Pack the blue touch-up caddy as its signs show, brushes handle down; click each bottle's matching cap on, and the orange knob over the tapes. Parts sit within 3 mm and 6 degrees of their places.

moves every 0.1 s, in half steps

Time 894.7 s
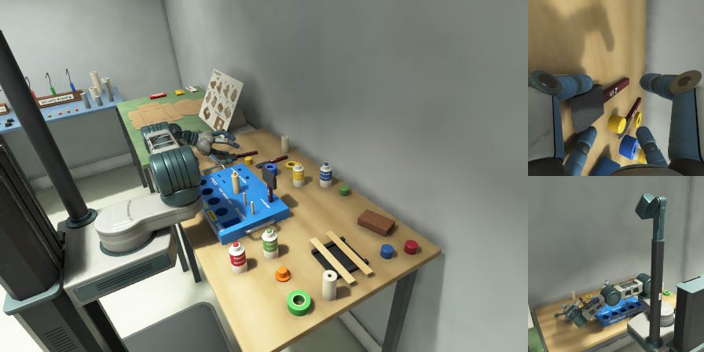C532 R451655559583549525554439442088t500447657i554500658m500554657r448500657e403603488

Rt500511500i488500500m500488500r511500501
Rt500512500r512500501
R502506501t500512500i488500500m500488500r512500500
Rt500498500i487500500m500488500r498500500
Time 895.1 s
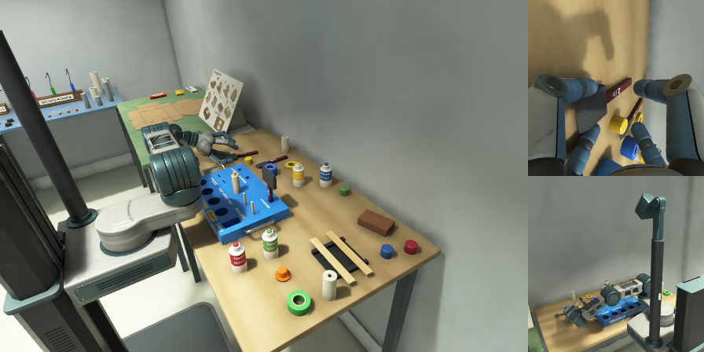C532 R450656559583550525554439442070t500455658i543500658m500544658r455500658e403604488

Rt500504499i496500499m500496499r507500498
Rt500510497i491500496m500491497r515500496
Rt500516496i485500494m500485494r524500493
Rt500516495i484500494m500485494r525500492
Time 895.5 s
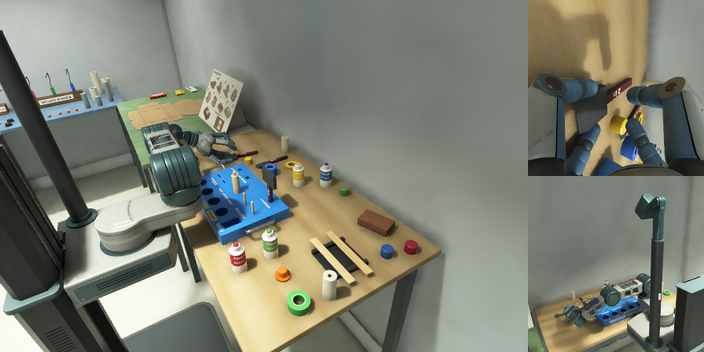C532 R451657559583550525554439442054t500456657i528500654m500529654r456500658e403604488

Ri490500496r524500493
R500502500t500515496m500496499
Ri499500500m500499500
hold
R500492500
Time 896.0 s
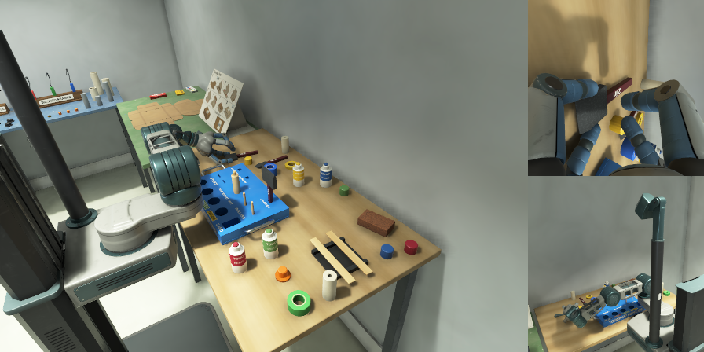C532 R451657559583550525554439442048t500456657i522500651m500523651r456500657e403604488

R500476500
R501458498
R501444498
R500450500
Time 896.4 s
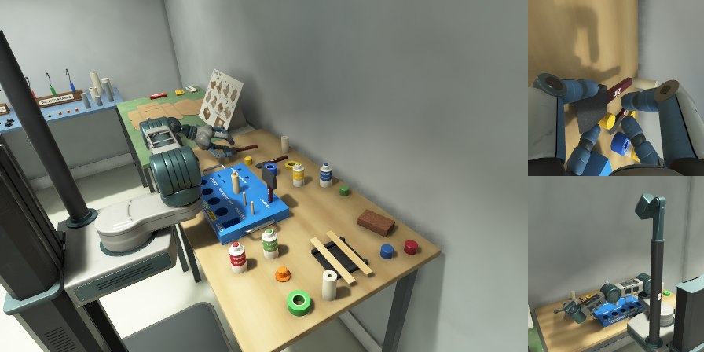C532 R451647559583550525554439442048t500456657i522500651m500523651r455500658e404599487

R500474500
hold
hold
R506476485495498507500
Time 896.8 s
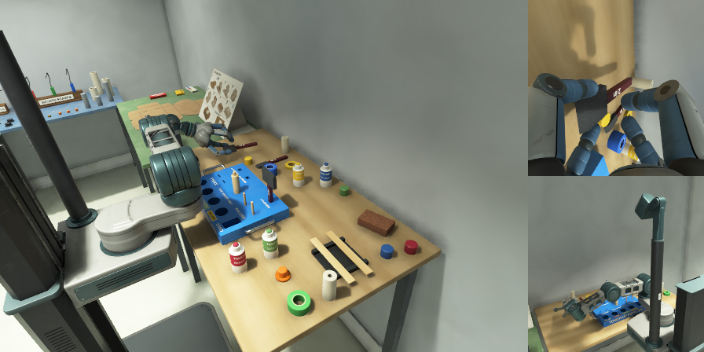C532 R451646559583550525554439442048t500456657i522500651m500523651r455500658e404597487

R515452470490496518500
R527442446486496533500
R534446430482494542500e568378418
R537450418479492550500e576380409
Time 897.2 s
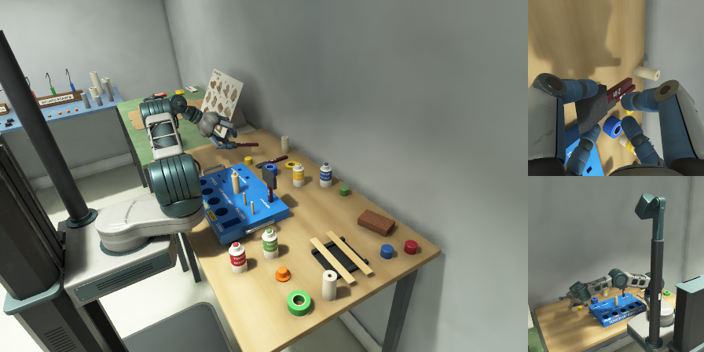C532 R456634547567571521570448452048t500456657i522500651m500523651r455500658e413580475

R540454411479492554500e579414403
R542458411481490555500
R541462413480488557500
R540464411480488557500
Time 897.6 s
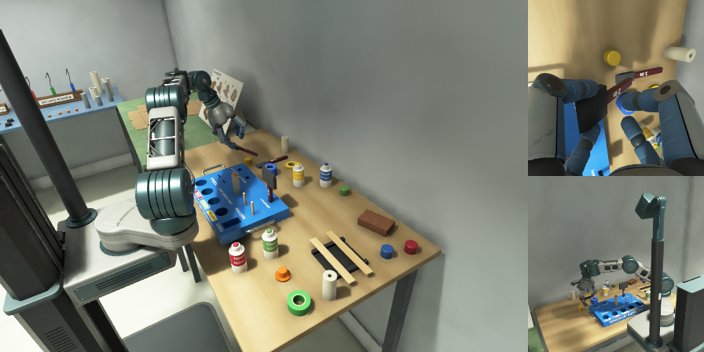C532 R463627529533594513589473464048t500456657i522500651m500523651r455500658e429565456

R544464412482488558500
R544466412484486558500
R548470409484486558500e586580482
R548478408485488556500e587580505
